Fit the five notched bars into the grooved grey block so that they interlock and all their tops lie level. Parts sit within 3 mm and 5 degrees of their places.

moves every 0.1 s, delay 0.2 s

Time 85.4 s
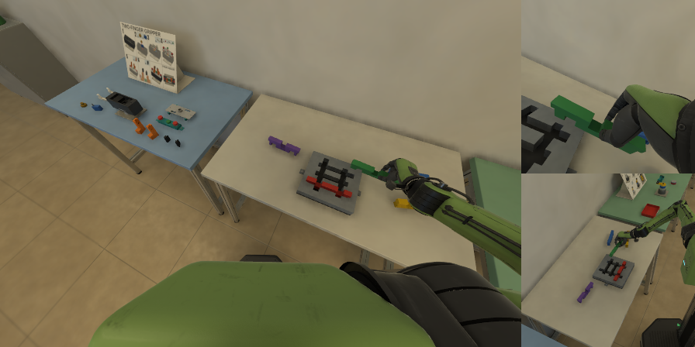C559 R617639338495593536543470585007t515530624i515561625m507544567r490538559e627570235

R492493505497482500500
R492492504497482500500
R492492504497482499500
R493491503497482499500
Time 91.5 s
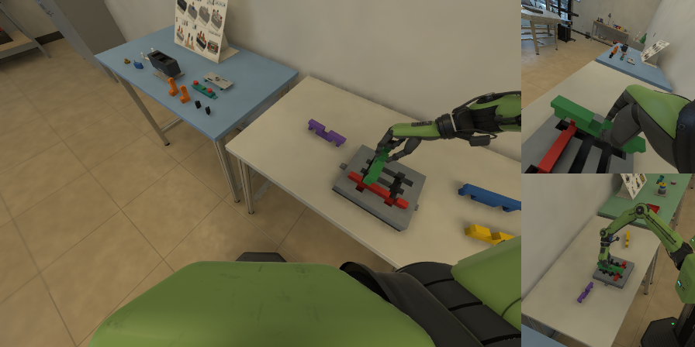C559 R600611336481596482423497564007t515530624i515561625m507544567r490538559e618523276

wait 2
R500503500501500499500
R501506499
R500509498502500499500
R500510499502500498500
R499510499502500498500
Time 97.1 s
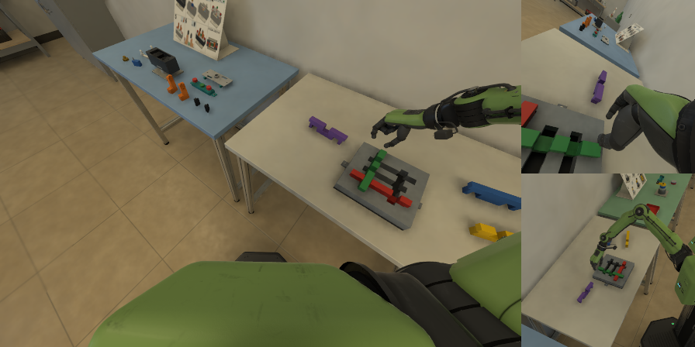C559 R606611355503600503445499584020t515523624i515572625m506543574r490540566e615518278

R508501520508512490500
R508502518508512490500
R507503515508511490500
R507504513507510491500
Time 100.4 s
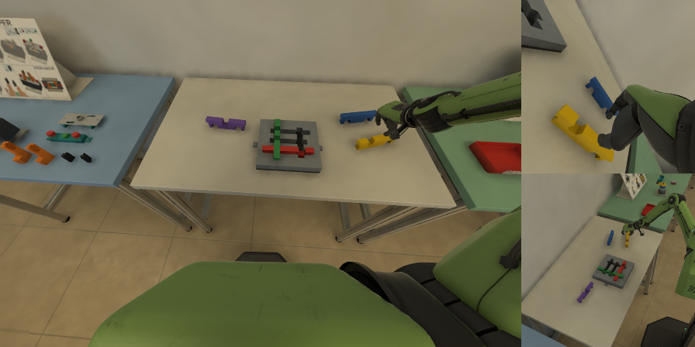C559 R614614370535592518475490596020t515523624i515572625m506543574r490540566e606516290

hold
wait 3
R504501496501501500500
R508504494
R507511495498501499500
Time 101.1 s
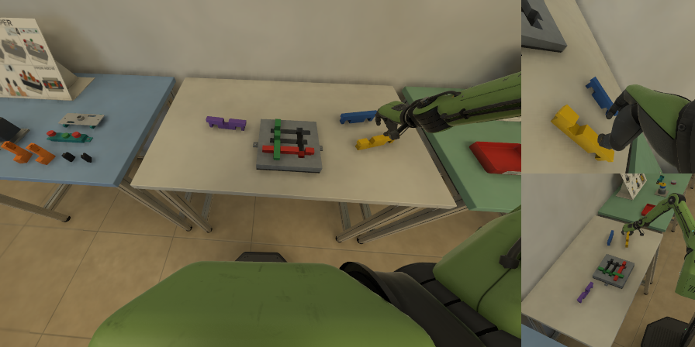C559 R614614370535592518475490596020t515523624i515572625m506543574r490540566e607516290

R502519498496500498500
R499521501495500498500
R499518502496500498500
R500514501497500498500
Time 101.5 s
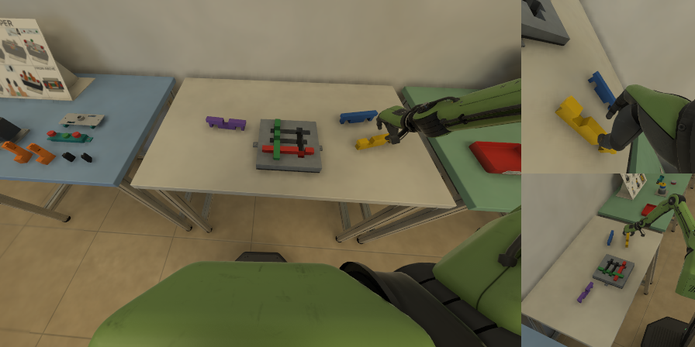C559 R616618368536592516476493597020t515523624i515572625m506543574r490540566e606518291

R500510500498500499500
R499505500
R499501500
hold
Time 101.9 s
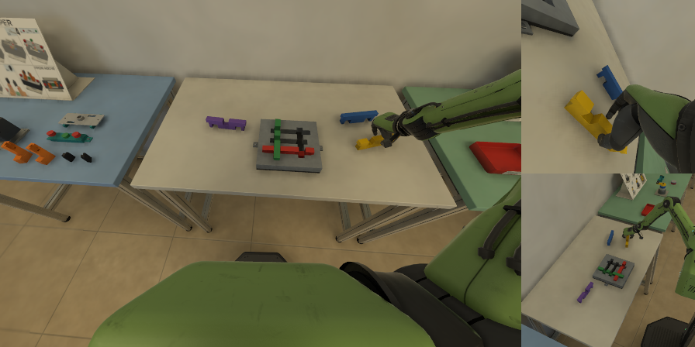C559 R616625368539592511476499597020t515523624i515572625m506543574r490540566e603521297

hold
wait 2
Rt500507500i500492500
Rt500510500i500489500
Rt499510500i500488500
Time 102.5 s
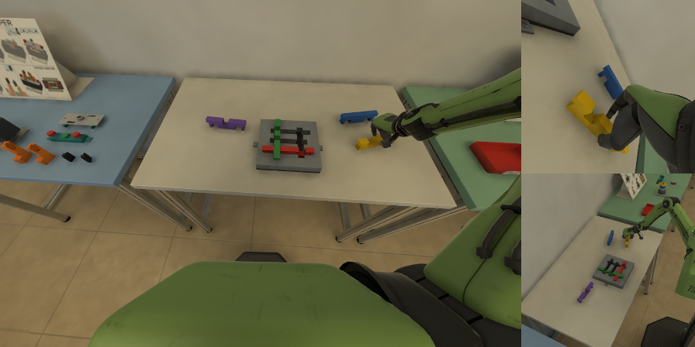C559 R616625368539592511476499597019t515523624i515571625m506543574r490540566e603521297

Rt500508501i500495500
Rt501504499i501493498
Rt502516494i503482493m500500498r500500498
Rt503527488i505471487m500500497r500500497
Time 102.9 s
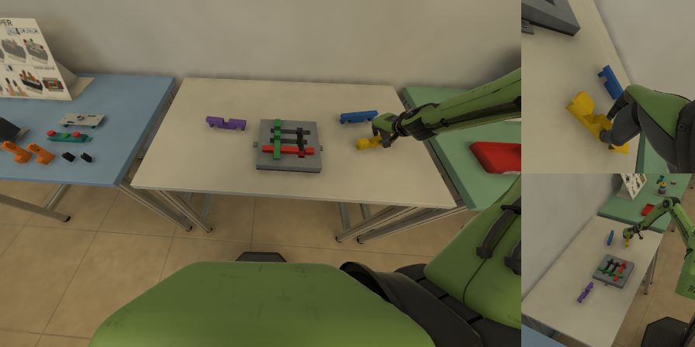C559 R616625368539592511476499597008t515530625i515564626m506543574r490540566e603521297

Rt503529487i505472486m500500497
Rt504532486i506469485m500500497r500500497
Ri504469485m500500497r500500497
Rm500500497
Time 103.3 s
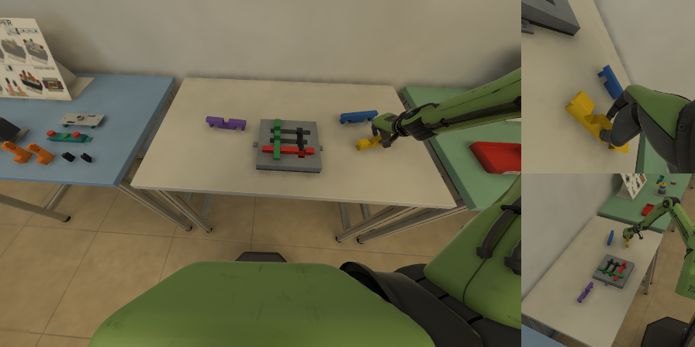C559 R616625368539592511476499597006t515531624i517562625m506543571r490540563e603521297

Rm500500497r500501497
hold
Rm500500498r500497499
hold
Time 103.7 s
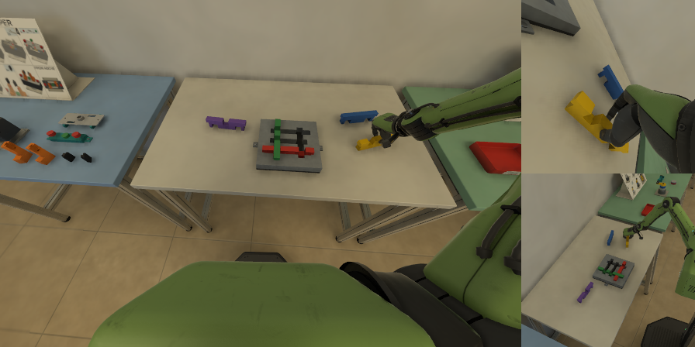C559 R616625368539592511476499597006t515531624i516562625m506544567r490541559e603521297

hold
hold
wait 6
R501489500503500501500
R501476499506500502500
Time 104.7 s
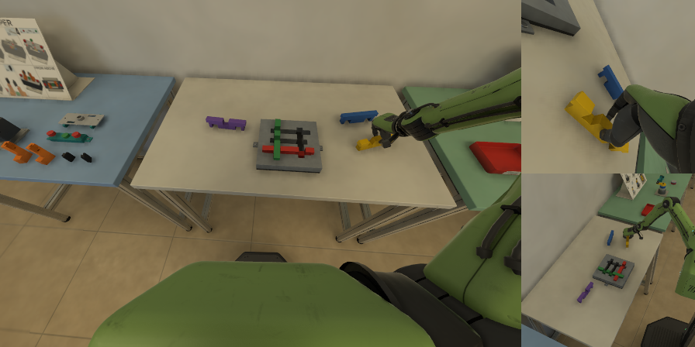C559 R616625368539592511476499597006t515531624i516562625m506544566r490538559e603521297

R501462498509499504500
R500457497511498504500
R499467496506492502500
R497481495500486500500
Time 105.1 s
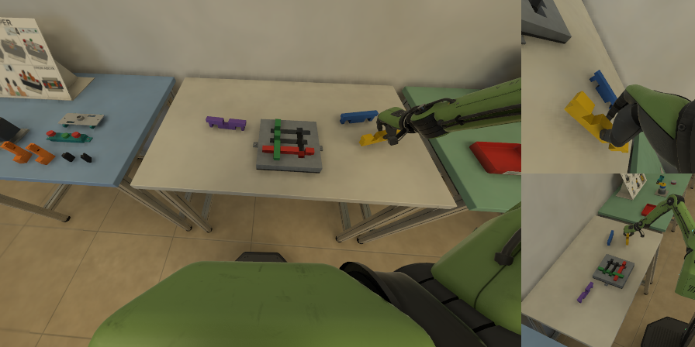C559 R616616368536592518476490597006t515531624i516562625m506544566r490538559e608517289

R497490496496483499500
R497493495495482498500
R498494494496482498500
R498494492496482498500
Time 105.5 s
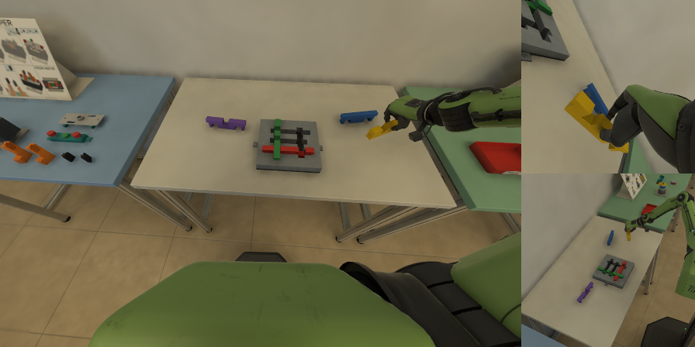C559 R615606366531591526460487591006t515531624i516562625m506544566r490538559e614516278

R498494492497481498500
R498495492497481499500
R498496492497482499500
R498495491498482498500
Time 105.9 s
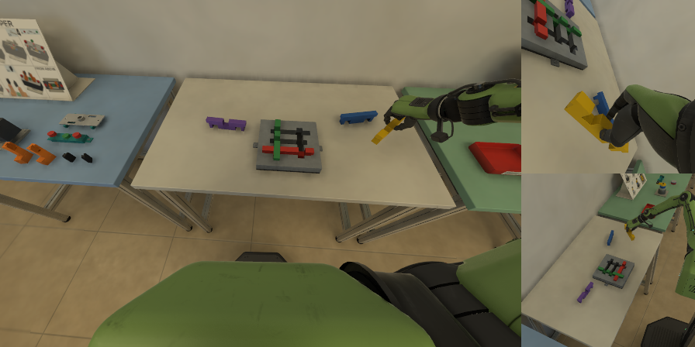C559 R614603363525592530434494575006t515531624i516562625m506544566r490538559e617517273

R498495490498481498500
R498495490498481499500
R499495490499482499500
R499494490499482498500
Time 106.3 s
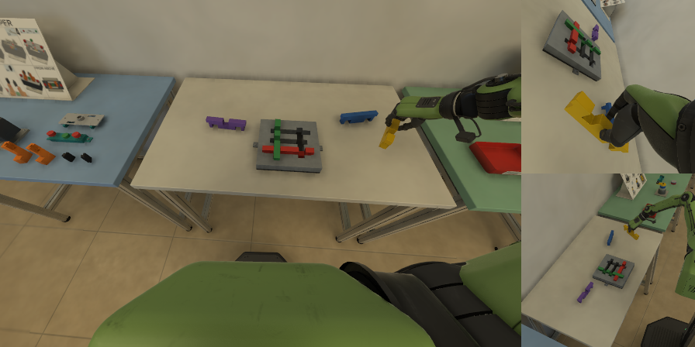C559 R613602360519592533418497557006t515531624i516562625m506544566r490538559e618517273

R499494489499482498500
R498495488499481499500
R499495488499481499500
R500495489499481499500
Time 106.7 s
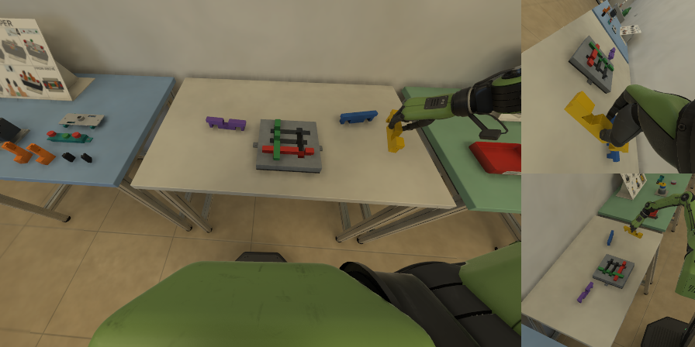C559 R612599356512593536405500532006t515531624i516562625m506544566r490538559e617518273

R499495489499482499500
R499494489499482499500
R499493490499481499500
R500494490499481500500
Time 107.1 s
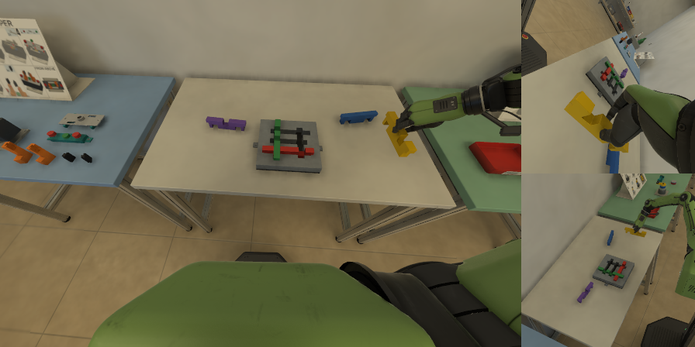C559 R611597350502593537400502502006t515531624i516562625m506544566r490538559e616517276

R500494490499481500500e494500510
R500494490499481500500
R499493491500482500500
R498495492500482501500
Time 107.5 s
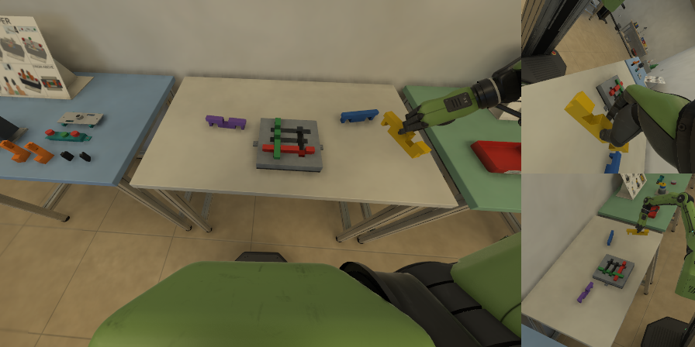C559 R611594346493593536403502477006t515531624i516562625m506544566r490538559e614516279

R499494493500481501500
R500494493499481501500
R499494494499482502500
R498494495499482503500
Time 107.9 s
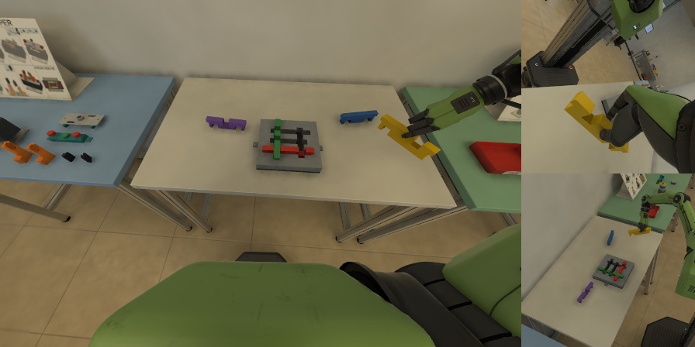C559 R611592343482593533413501451006t515531624i516562625m506544566r490538559e611517284

R498494495499483503500
R498495497500485503500
R498496498500488503500
R498497498499491502500
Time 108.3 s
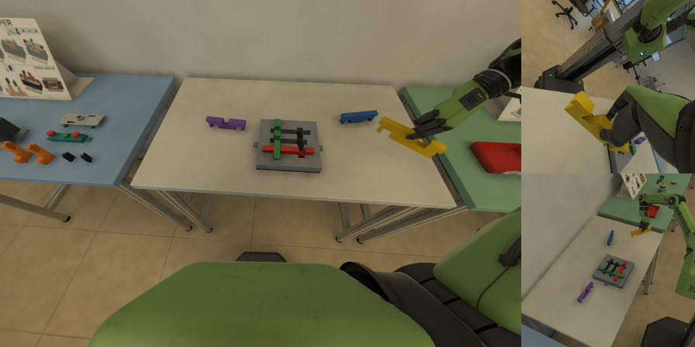C559 R610589340471592525429497430006t515531624i516562625m506544566r490538559e607518291

R499498499
hold
R500499500500500500500
hold
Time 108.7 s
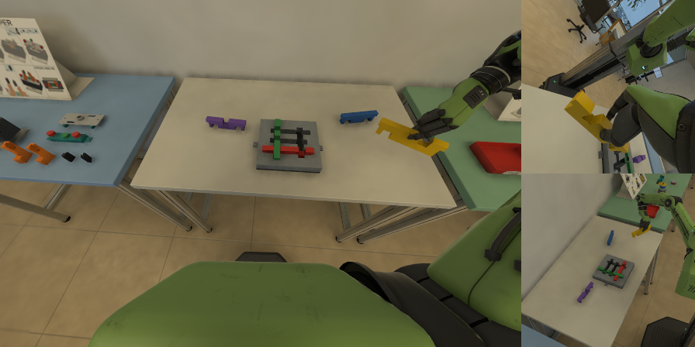C559 R609588339465591521439494421006t515531624i516562625m506544566r490538559e605520294

hold
B500500507
B500500520
R498500500 B500500536
B500500549
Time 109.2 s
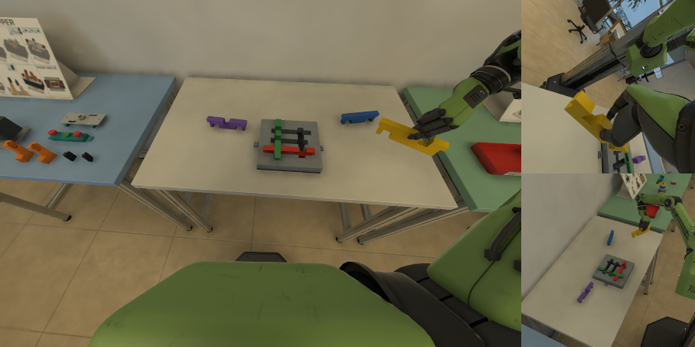C559 R609588339465591521439494421006t515531624i516562625m506544566r490538559e605520294

B500500559
R499499501 B500500567
R499499501 B500500573
B500500576
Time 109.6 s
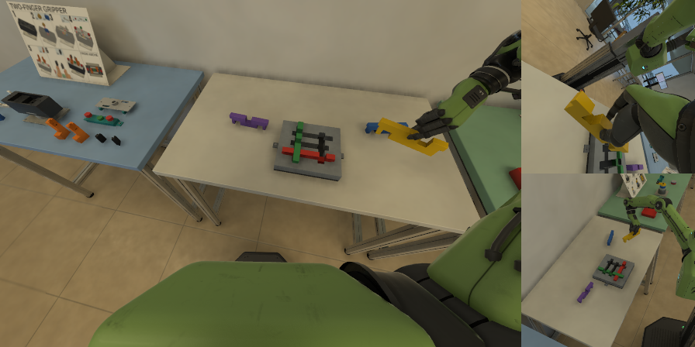C559 R609588339465591521439494421006t515531624i516562625m506544566r490538559e607520291

B500500575
B500500570
B500500563
B500500554
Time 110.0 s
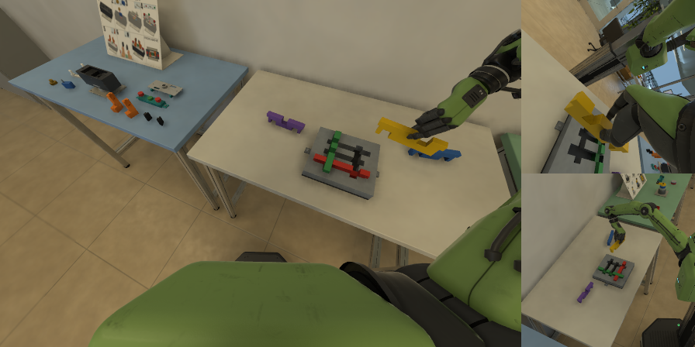C559 R608588339465591521439494421006t515531624i516562625m506544566r490538559e607520291

B500500543
B500500530
R501500499 B500500515
R502500498
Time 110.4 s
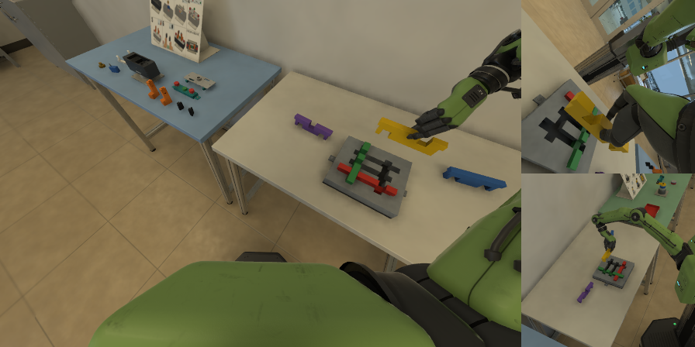C559 R609588339465591520439494421006t515531624i516562625m506544566r490538559e605520294

hold
hold
hold
hold
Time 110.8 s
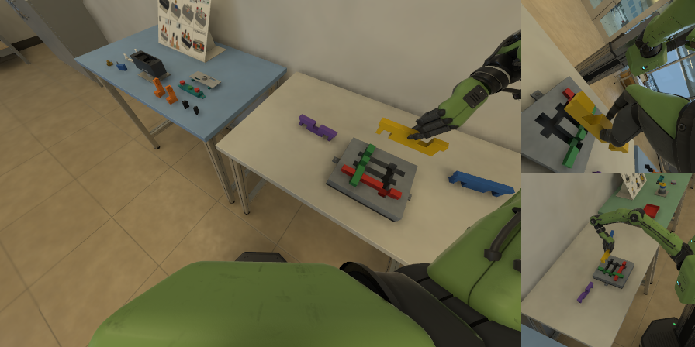C559 R609588339465591521439494421006t515531624i516562625m506544566r490538559e605520294

R500501500
R500506500e500506500
R500514500e500514500
R500521500e500520500
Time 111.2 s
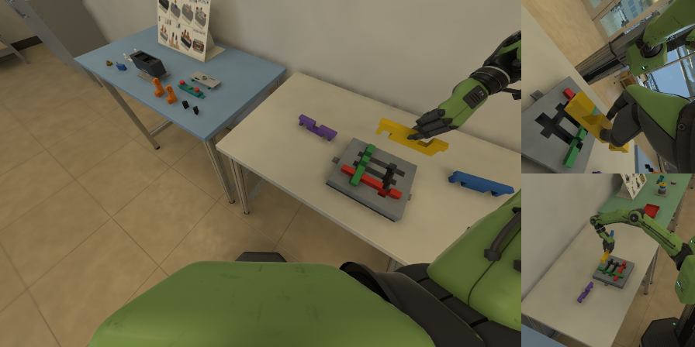C559 R609589339465591521439494421006t515531624i516562625m506544566r490538559e605520294

R500526500e500523501
R500525500e500523500
R499522500e500522500
R499521500e500522500
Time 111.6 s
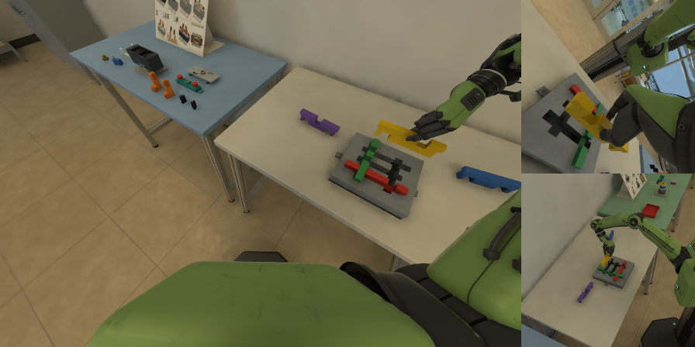C559 R609590339465591521439494421006t515531624i516562625m506544566r490538559e605519294

R499520500e500521500
R500514500e500519499
R500506500
hold
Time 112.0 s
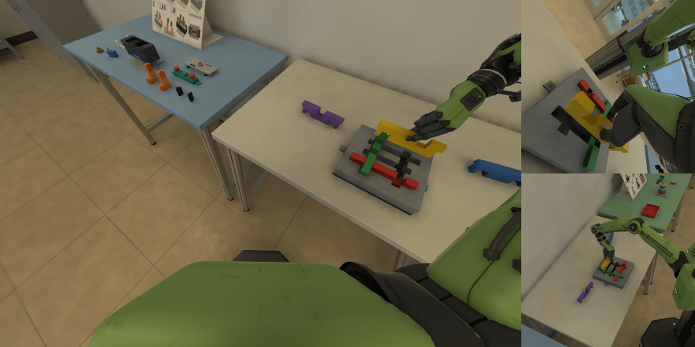C559 R609589339465591521439494421006t515531624i516562625m506544566r490538559e605519294

hold
hold
hold
hold
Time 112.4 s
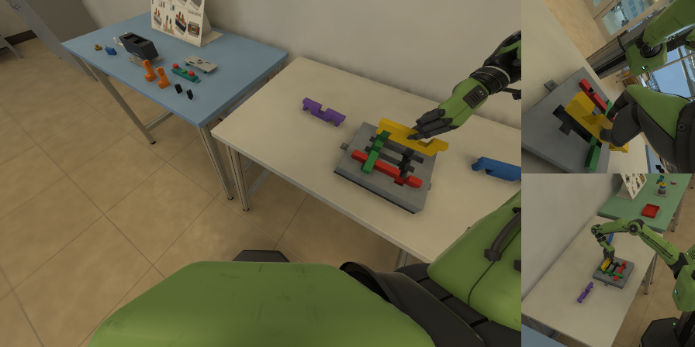C559 R609588339465591521439494421006t515531624i516562625m506544566r490538559e605520294

hold
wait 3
R500503500
R500506500
R500509499500501500500
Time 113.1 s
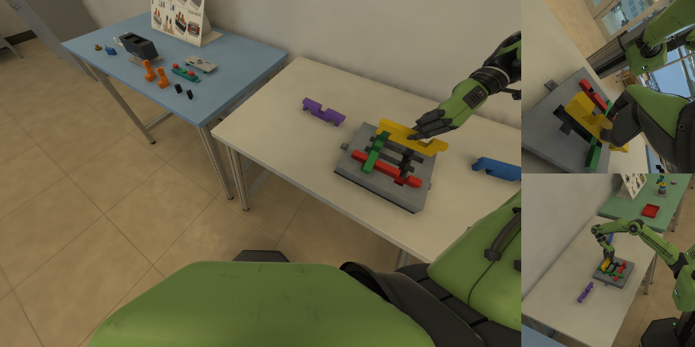C559 R609589339465591521439494421006t515531624i516562625m506544566r490538559e605520294

R500510499
R500510500500500499500
R500509501501500499500
R500508500
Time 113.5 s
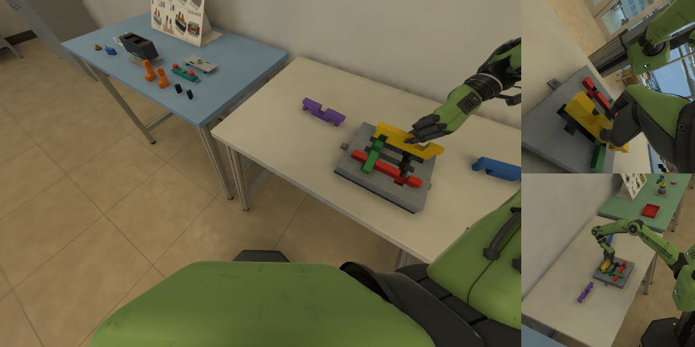C559 R609593339465591521438495421006t515531624i516562625m506544566r490538559e605522295

R500506499
hold
hold
R499500500
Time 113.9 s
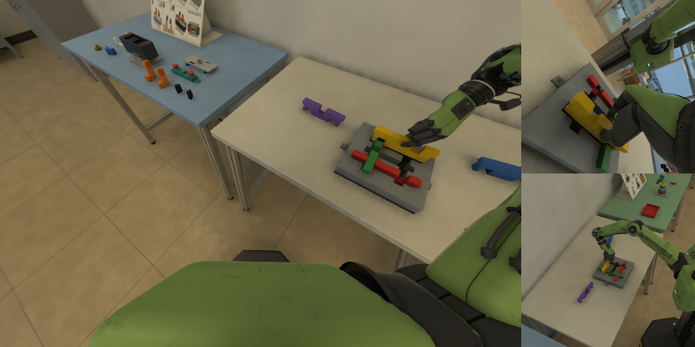C559 R609596339466591522438496421006t515531624i516562625m506544566r490538559e606522295

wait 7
R500501501
R500503501
R499504500
R499505499500500500500
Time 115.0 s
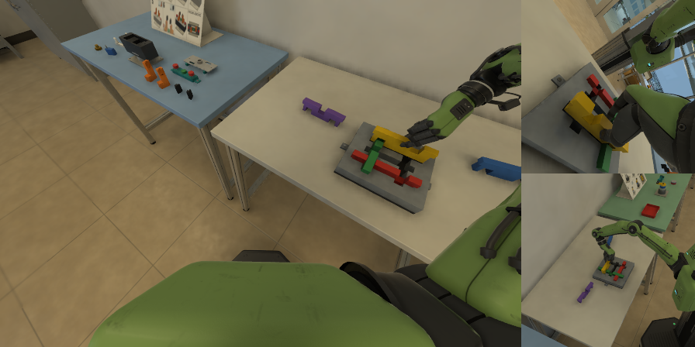C559 R609596339466592522438496421006t515531624i516562625m506544566r490538559e606523295

R500505499
R500505500
R500505500
hold
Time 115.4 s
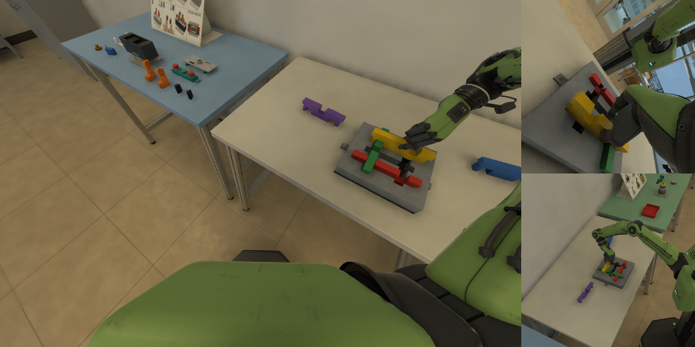C559 R609598339466592522438496421006t515531624i516561625m506544566r490538559e606523295

R500500500500500500500
hold
hold
hold
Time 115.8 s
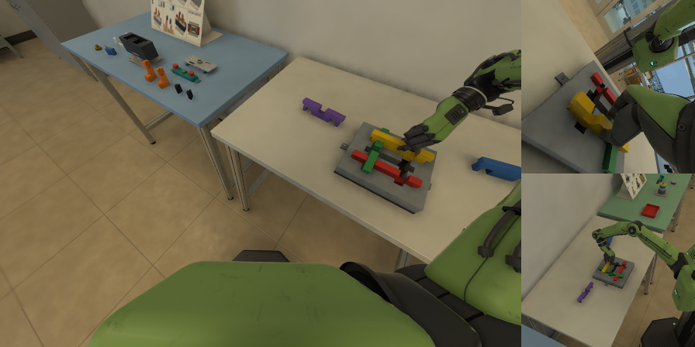C559 R609599339467592522438496421006t515531624i516562625m506544566r490538559e606524295

hold
R499499501
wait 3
R500502500
R500507500e500508500
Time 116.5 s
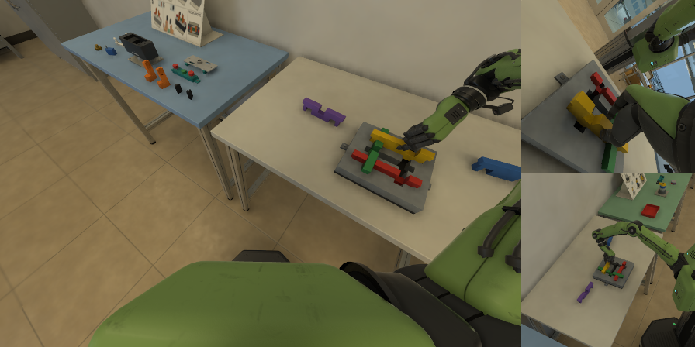C559 R609599339467592522438497421006t515531624i516562625m506544566r490538559e606524295

R500511500e500513500
R500510500e500512500
hold
hold
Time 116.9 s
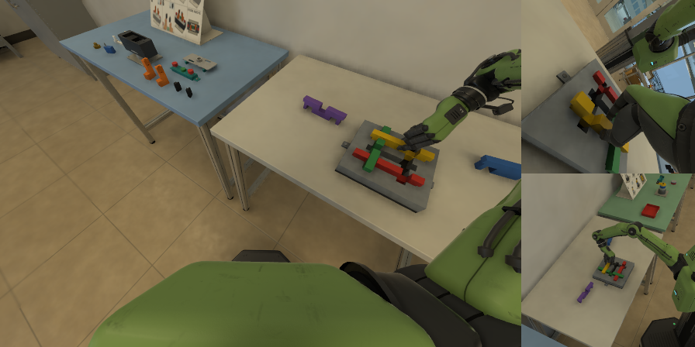C559 R609599339467592522438496421006t515531624i516561625m506544566r490538559e606524295

R499501500
hold
hold
R500500500t503521493i503479492
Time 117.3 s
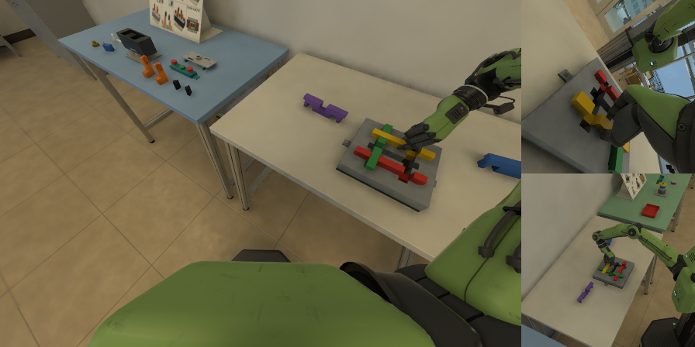C559 R609599339467592522438497421006t515531624i516562625m506544566r490538559e606523295

Rt501505499i501495499
Rt500499500i500501500
Rt500498500i500502500
Rt500497500i500503500
R500498500t500495500i499504500m500500501r500500501
R500490500t500492500i499507499m500500504r500501504
R501481500499501501500t501494500m500500505r500501504
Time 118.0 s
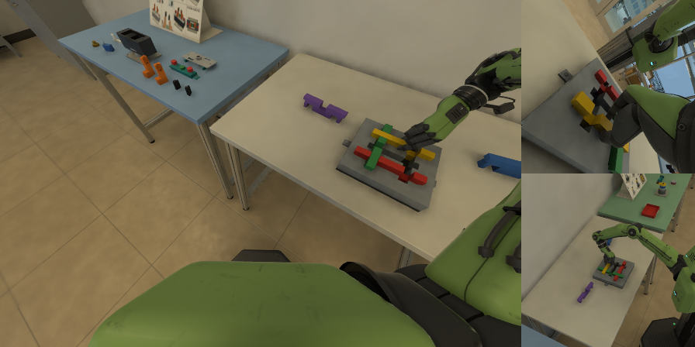C559 R609599339467592522438496421010t514529624i516565626m506544566r490538559e606523295

R505475500498503500500t500498500i499503500m500500505r500502504
R510474500496507498500m500500504r500502504
R516482499495511496500t500501500
R520491497494513495500i500499500m500500502
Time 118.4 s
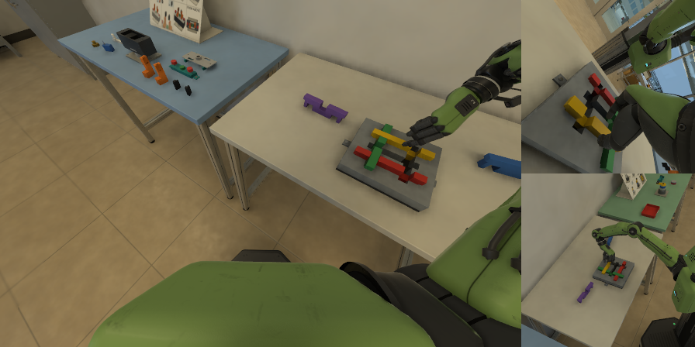C559 R611590339467592521436495423020t515522624i515572625m506543571r490539564e606521294

R523497496494514495500
R523499496494515494500
R523500495494515494500
R522501495494514495500
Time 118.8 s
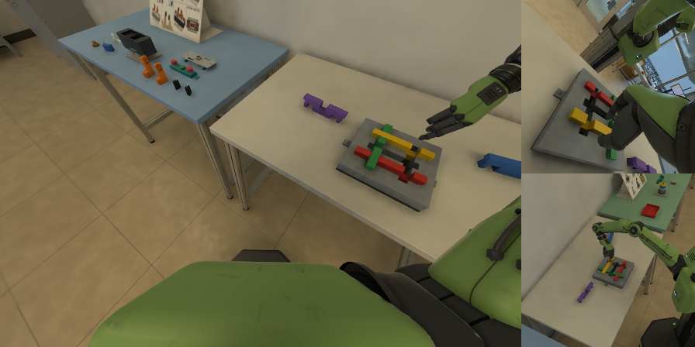C559 R620587338477596519422494438019t515523624i515571626m506543574r490540566e608523292

R521502494495514495500
R519504494496513496500
R516505495497510496500
R512504496497507497500
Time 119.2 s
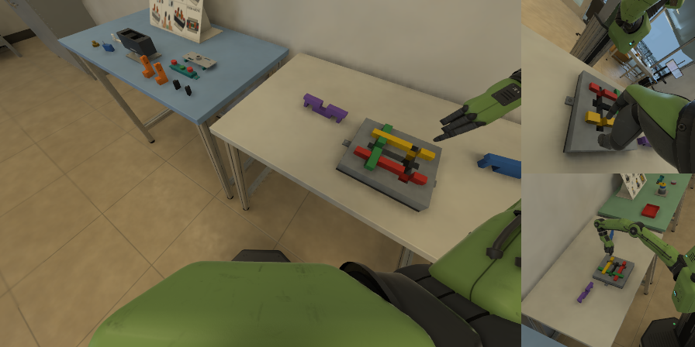C559 R628587335487598514411495454019t515523624i515571626m506543574r490540566e610526291

R506503498
hold
hold
hold
